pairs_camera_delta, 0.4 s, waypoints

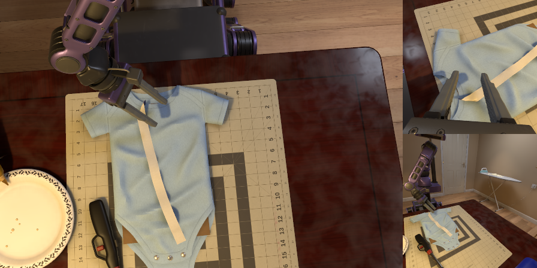R -97 -49 962, 55 41 73, -39 90 -21, 43. Camera 1736, 0 -22 -98

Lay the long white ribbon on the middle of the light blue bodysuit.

position x=-31 y=-29 z=-75 grip=+37
